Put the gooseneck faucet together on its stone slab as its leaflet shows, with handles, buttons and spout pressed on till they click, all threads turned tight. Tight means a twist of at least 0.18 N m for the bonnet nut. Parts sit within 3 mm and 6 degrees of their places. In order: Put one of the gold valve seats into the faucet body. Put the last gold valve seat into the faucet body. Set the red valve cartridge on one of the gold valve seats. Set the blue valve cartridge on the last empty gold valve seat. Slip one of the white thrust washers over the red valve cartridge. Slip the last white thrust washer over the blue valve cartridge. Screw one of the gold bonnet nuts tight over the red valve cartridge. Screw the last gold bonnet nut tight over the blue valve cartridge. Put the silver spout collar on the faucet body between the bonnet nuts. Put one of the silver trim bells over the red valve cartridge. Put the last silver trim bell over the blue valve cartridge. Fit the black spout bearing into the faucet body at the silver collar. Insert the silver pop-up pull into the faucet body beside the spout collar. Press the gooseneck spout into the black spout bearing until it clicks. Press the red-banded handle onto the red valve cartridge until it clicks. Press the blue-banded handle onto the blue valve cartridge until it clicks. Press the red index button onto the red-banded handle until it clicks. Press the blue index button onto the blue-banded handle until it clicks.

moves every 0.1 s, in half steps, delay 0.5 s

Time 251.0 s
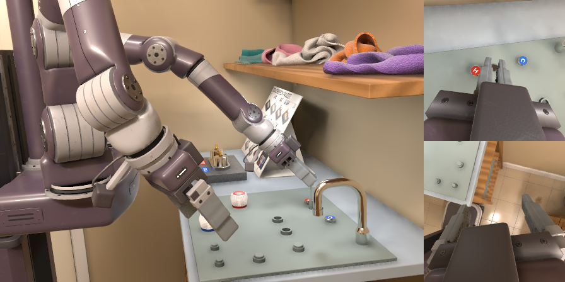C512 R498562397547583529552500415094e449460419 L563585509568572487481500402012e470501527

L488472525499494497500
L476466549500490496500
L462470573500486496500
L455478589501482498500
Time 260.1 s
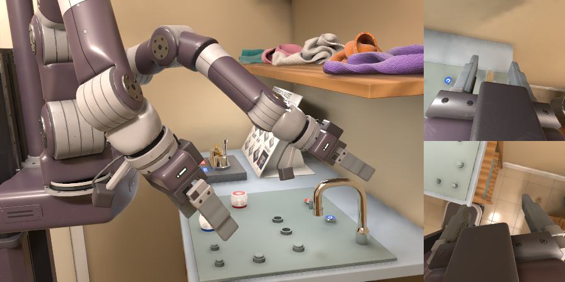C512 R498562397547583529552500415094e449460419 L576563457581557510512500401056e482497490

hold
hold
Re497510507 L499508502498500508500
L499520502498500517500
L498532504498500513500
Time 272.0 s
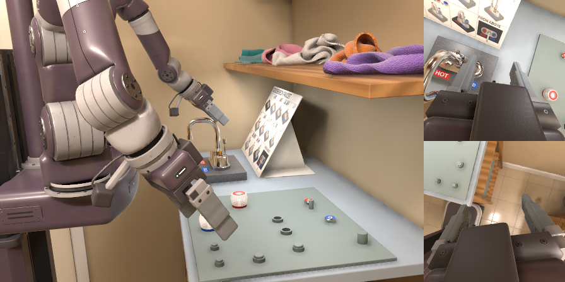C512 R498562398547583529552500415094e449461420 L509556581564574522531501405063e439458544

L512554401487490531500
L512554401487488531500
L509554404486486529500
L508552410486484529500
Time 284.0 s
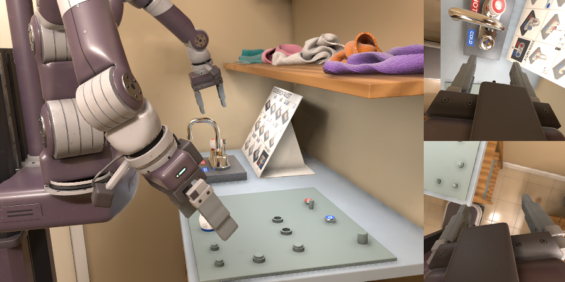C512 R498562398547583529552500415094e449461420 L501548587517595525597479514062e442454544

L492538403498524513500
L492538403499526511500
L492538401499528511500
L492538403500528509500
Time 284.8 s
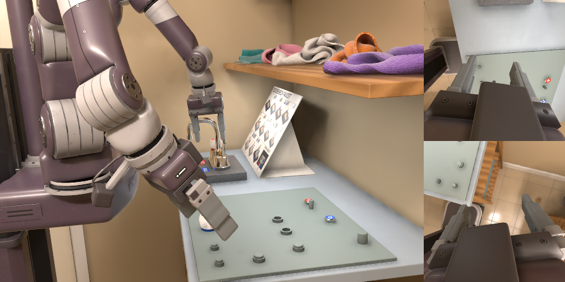C512 R498562398547583529552500415094e449461420 L499564547508598519599494486062e447456535

L495538404500524500500
L495538404498522499500
L494542406498520499500
L493544408499518497500
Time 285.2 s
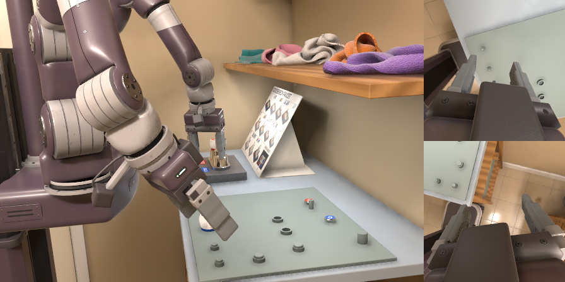C512 R498562397547583529552500415094e449461420 L497571526507598520594500466062e454460526

L495544424499512497500
L496540449498506499500
L498530472498504499500
L498514490
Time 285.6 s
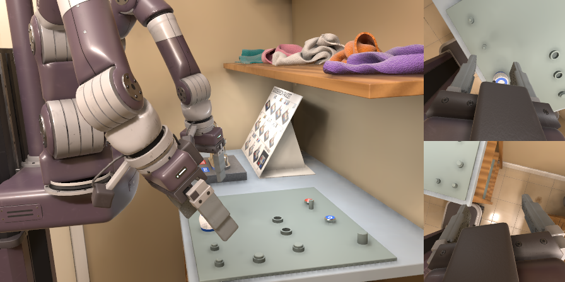C512 R498562397547583529552500415094e449461420 L497579504511597520587501450062e459466514

hold
hold
hold
hold
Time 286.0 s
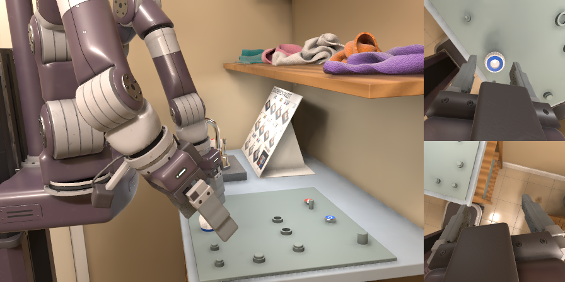C512 R498562397547583529552500415094e449461420 L496588488514597520582500443062e462474501

L499500502
L500500504
L500500504
hold
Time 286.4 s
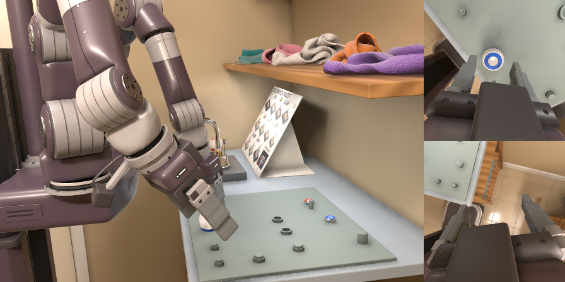C512 R498562397547583529552500415094e449461420 L496590486514597519581499442062e462475500

hold
Re497510507 L497522501e504520497
L497542501
L498540504
L499526502
L499514502
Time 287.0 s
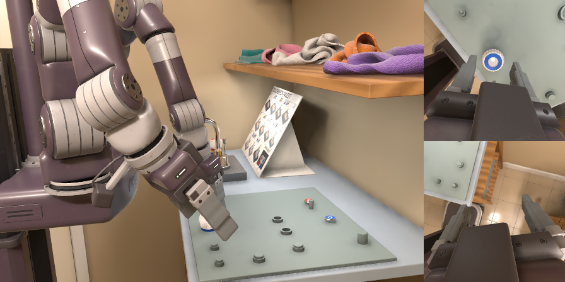C512 R498562397547583529552500415094e449461420 L496590486514597519581499442062e462475500

hold
hold
L497498501500500500472
hold
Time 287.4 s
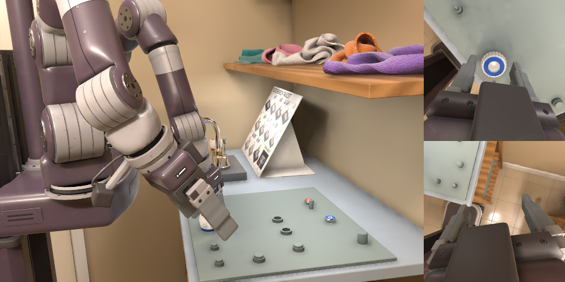C512 R498562397547583529552500415094e448462421 L496598487514597519581500442062e464480498

L499498502
hold
hold
hold
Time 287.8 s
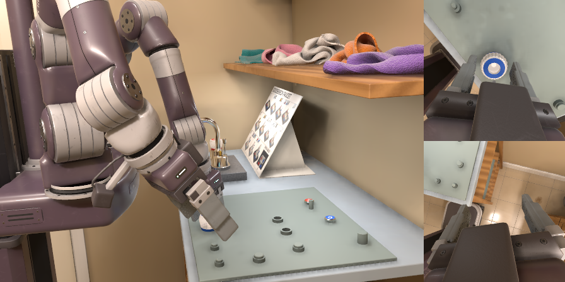C512 R498562397547583529552500415094e448462421 L496599486514597519581500442062e465482497

L499472502
L501448507
L502446541499502502500
L505456576498502504500
L507466595
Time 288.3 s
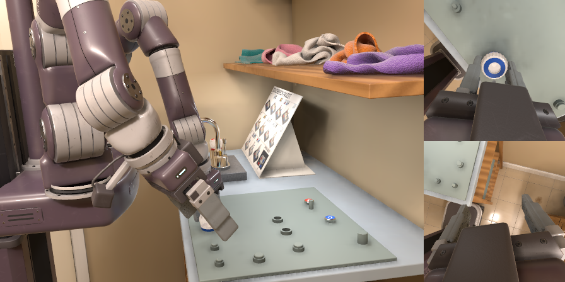C512 R498562397547583529552500415094e448462421 L496599486514597519581500442045e465482497

L508476599499496502500
L508480599499492502500
L508480599500490500500
L508482599501488498500
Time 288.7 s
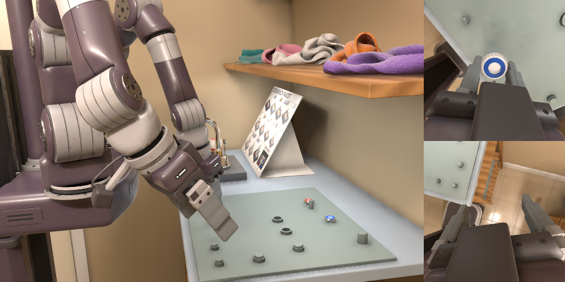C512 R498562397547583529552500415094e448462421 L496590492514597518581500441045e462475503

L508482599503488499500
L508482602502488501500
L508482602502486501500
L508482602503486499500
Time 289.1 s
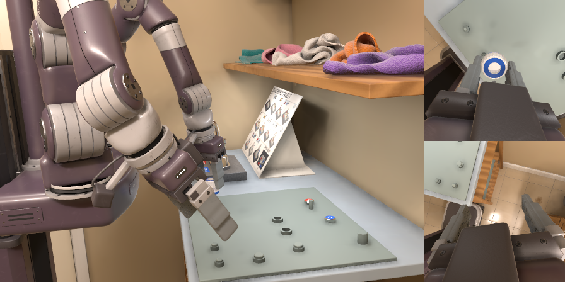C512 R498562397547583529552500415094e448462421 L498584514512598516583499444045e461469517

L508482602503488499500
L508482602503490499500
L508482602503490499500
L509480600503490499500
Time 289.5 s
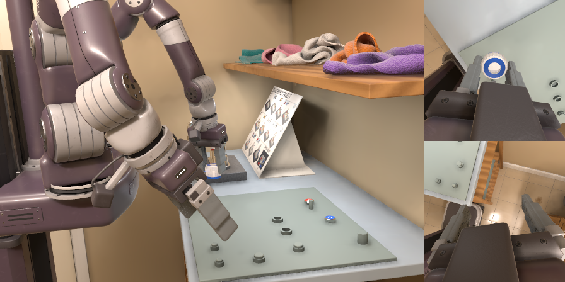C512 R498562397547583529552500415094e448462421 L500580538510598517588499453045e459465532

L509482600505492498500
L510484603
L510484603504498500500
L511488601
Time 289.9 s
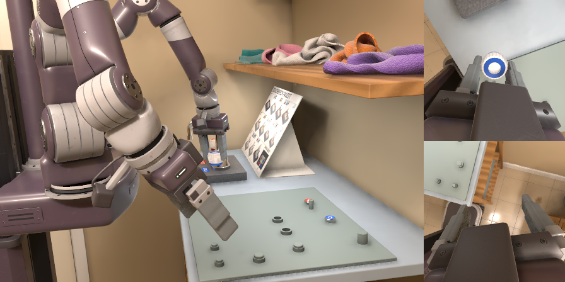C512 R498562397547583529552500415094e448462421 L502577557509598518591499459045e459464539

L508496593504500500500
L504510569505502498500
L502520541504502500500
L502514519
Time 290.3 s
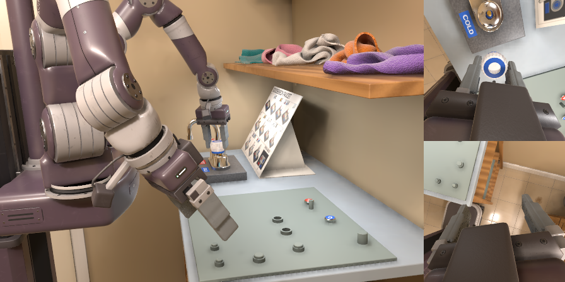C512 R498562398547583529552500415094e448462421 L504574579509598520593499463045e459464548

hold
hold
hold
L498500499
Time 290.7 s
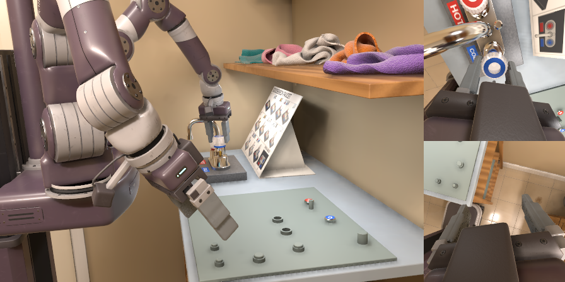C512 R498562398547583529552500415094e448462421 L505575596509597522593499463045e461467557

hold
L498500499
L498502499
L498508499
L498512499
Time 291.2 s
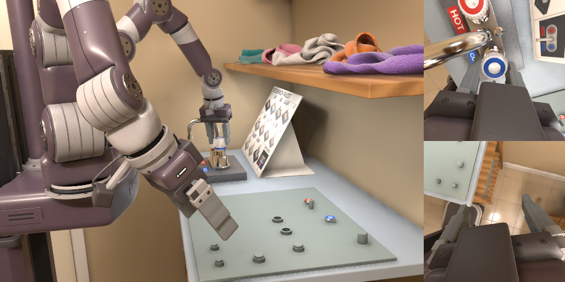C512 R498562398547583529552500415094e448462421 L506576598509597523593500463045e463468559

L498516499
L498522499
L498518499
L497508501
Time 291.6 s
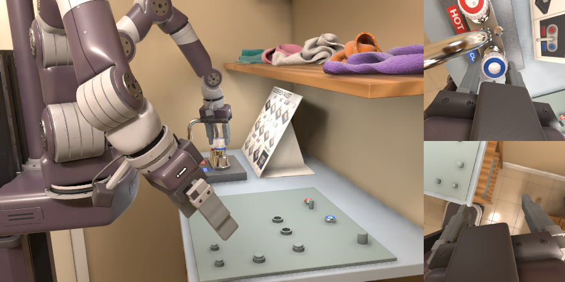C512 R498562398547583529552500415094e448462421 L506576597509597523593500463045e463468559

hold
hold
hold
hold
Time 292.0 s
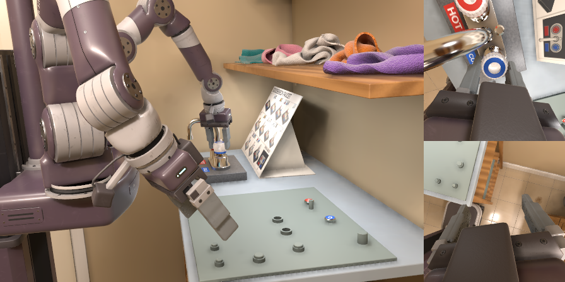C512 R498562398547583529552500415094e448462421 L506580597509597523593500463045e465470560

hold
L498496499
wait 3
L497506501
L497514501
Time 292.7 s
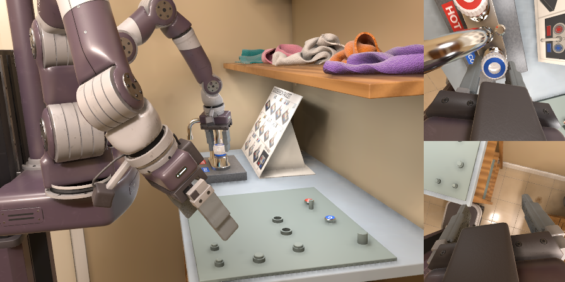C512 R498562398547583529552500415094e448462421 L506582597509597523593500463045e465471561

L498516499
L496524498
L496530500
L497534501
L497536501
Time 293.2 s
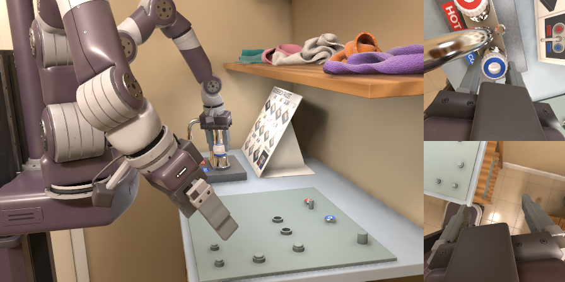C512 R498562398547583529552500415094e448462421 L506582597509597523593500463045e465471561

hold
hold
hold
L496516500
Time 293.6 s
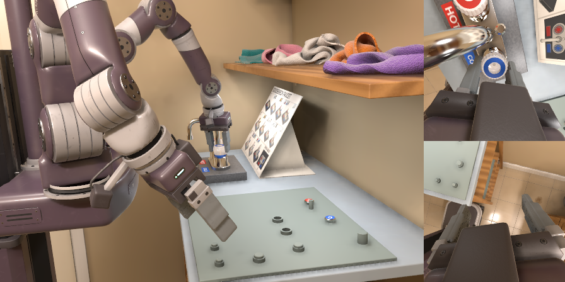C512 R497562397548583529552500415094e448462421 L506582597510596525593500463045e466472561

L496498500
L497494501496500503500
hold
hold
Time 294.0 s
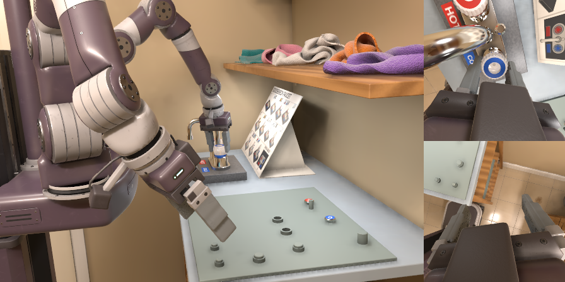C512 R497562397548583529552500415094e448462421 L506582597510596525593500463045e466472561

hold
hold
L497494501500500500510
hold
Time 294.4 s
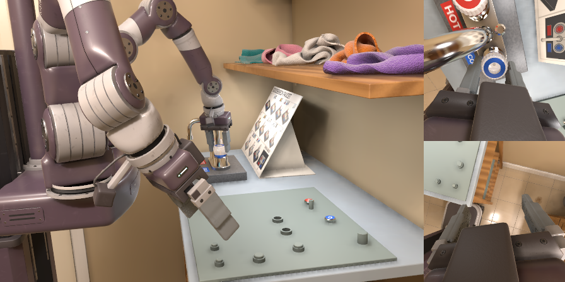C512 R498562398547583529552500415094e448462421 L506582597509597523593500463045e465471561

L496496498
hold
L498496499
L500474500503500499500
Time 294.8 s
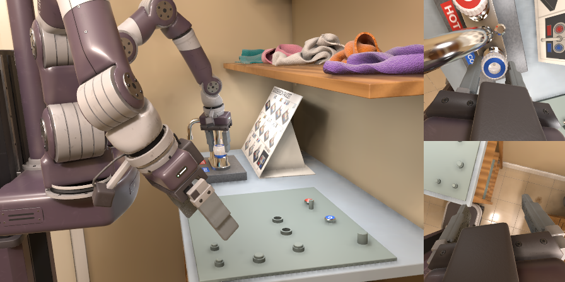C512 R498562398547583529552500415094e448462421 L506582597509597523593500463046e465471561

L503450499505502494500
L513446486511504486500
L527458471517508479500
L541476456516514477500
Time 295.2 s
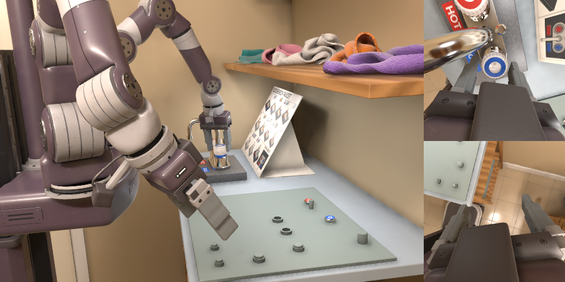C512 R498562398547583529552500415094e448462421 L505581597509597523593500463055e465471561

L550490442513520477485
L556506430510522485500
L559516420507522490500e515524469
Re500500500 L562520417505524494500e521528470
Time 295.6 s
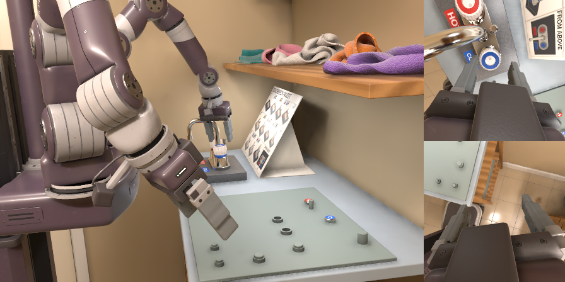C512 R498562398547583529552500415094e448462421 L509571594520593530591494459055e458465554

L562522417504522495500
L562522417504520495500
L561522416504520495500
L561522416504520497500
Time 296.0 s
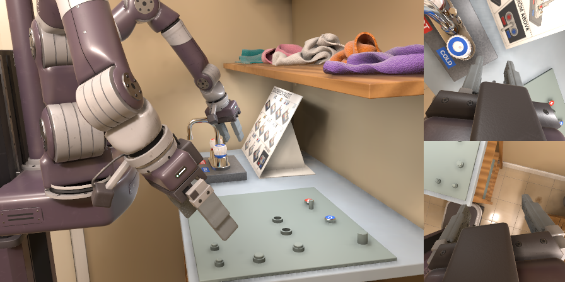C512 R498562398547583529552500415094e448462421 L519571581534588534584488447040e457468547

L562522417504518497500
L562524419504514497500
L560524418503512499500
L560522418503512499500
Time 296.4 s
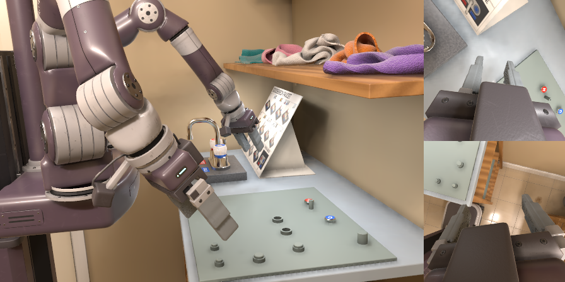C512 R498562397547583529552500415094e448462421 L533576563542585532574488434040e462475540

L559524420504510500500
L558528421506506505500
L553530428506504510500
L539534443506502510500
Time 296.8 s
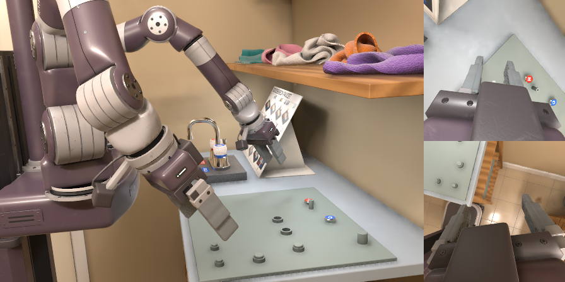C512 R498562397547583529552500415094e448462421 L549581542547583529565489425040e473484530

L524532465505502509500
L510518485
hold
hold
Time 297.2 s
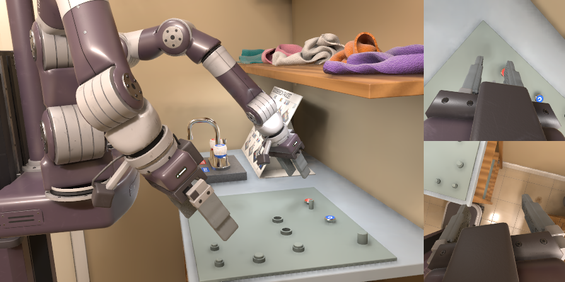C512 R498562397547583529552500415094e448462421 L560586527546583530562494421040e482491522

hold
L497522501
L497544501
L496542503
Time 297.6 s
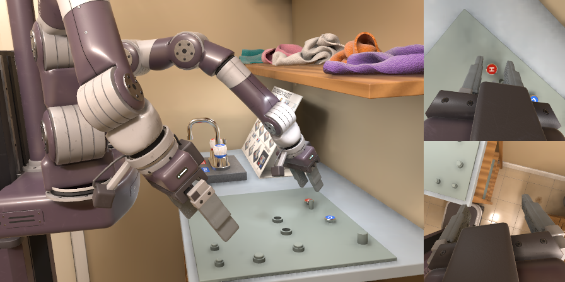C512 R498562397547583529552500415094e448462421 L565592520542585532561500421040e489499516

L498526504
L496512503
L497502501
hold
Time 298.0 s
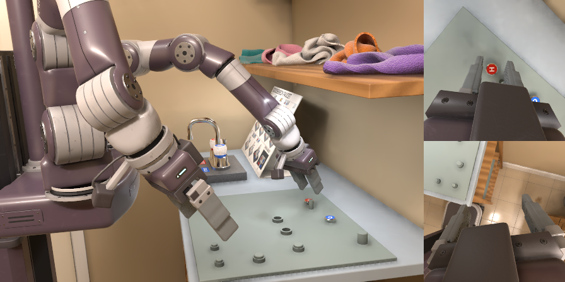C512 R498562397547583529552500415094e448462421 L565596520542585532561500421040e490503516

hold
L499498502500500500472
hold
hold
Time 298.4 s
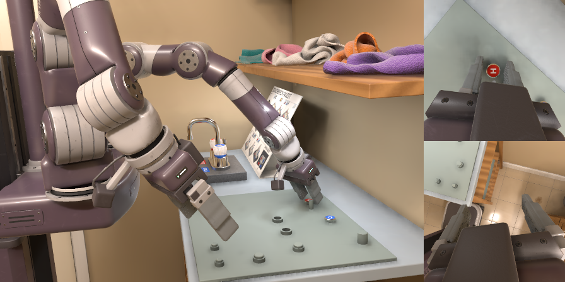C512 R498562397547583529552500415094e448462421 L565600520542585532561500421040e491505516

hold
hold
hold
L497470501e496476498
Re501500498 L493442505e488452506
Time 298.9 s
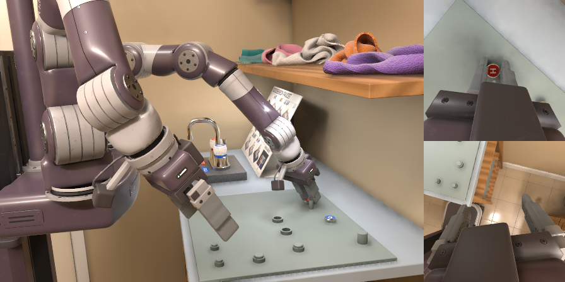C512 R498562397547583529552500415094e448462421 L565600520542585532561500421025e491505516

L468436529501512503500
L442446556505522509500
L430450571506524512500
L427458573505522513500
L425462573504518515500
